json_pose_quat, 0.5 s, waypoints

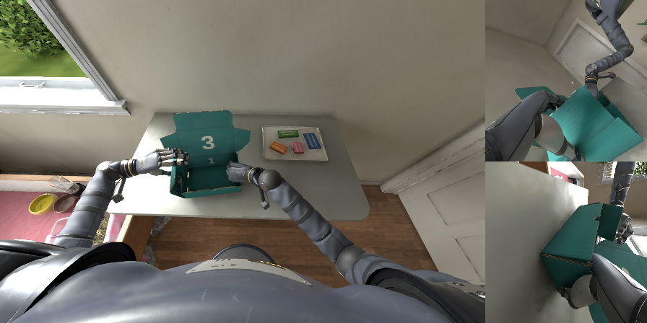R 476 57 877, 74 10 -67, -17 98 -4, 4, tips 13 37 123, 20 56 123, 5 56 123, -12 56 121, -27 58 109. L 418 272 958, 33 -70 -63, -11 64 -76, 96, tips 15 13 123, 21 -100 126, 4 -104 126, -12 -104 122, -28 -102 103. Base. Head 5 56. Camera 119 6 1483, 55 5 -83, 8 -100 0
{"right": {"position": [0.476, 0.057, 0.877], "rotation": [0.408, -0.086, 0.909, 0.014], "gripper": 0.004, "thumb": [0.013, 0.037, 0.123], "index": [0.020, 0.056, 0.123], "middle": [0.005, 0.056, 0.123], "ring": [-0.012, 0.056, 0.121], "little": [-0.027, 0.058, 0.109]}, "left": {"position": [0.418, 0.272, 0.958], "rotation": [0.128, -0.119, 0.896, -0.408], "gripper": 0.096, "thumb": [0.015, 0.013, 0.123], "index": [0.021, -0.100, 0.126], "middle": [0.004, -0.104, 0.126], "ring": [-0.012, -0.104, 0.122], "little": [-0.028, -0.102, 0.103]}, "base": [0.000, 0.000, 0.000], "head": [0.084, 0.984]}

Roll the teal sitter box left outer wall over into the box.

{"right": {"position": [0.475, 0.056, 0.867], "rotation": [0.414, -0.088, 0.906, 0.013], "gripper": 0.000, "thumb": [0.021, 0.069, 0.107], "index": [0.020, 0.042, 0.117], "middle": [0.004, 0.052, 0.121], "ring": [-0.012, 0.053, 0.121]}, "left": {"position": [0.427, 0.246, 0.963], "rotation": [0.143, -0.126, 0.892, -0.409], "gripper": 0.077, "thumb": [0.014, 0.012, 0.123], "index": [0.021, -0.077, 0.125], "middle": [0.004, -0.080, 0.125], "ring": [-0.012, -0.082, 0.122], "little": [-0.027, -0.081, 0.109]}, "head": [0.085, 0.983]}
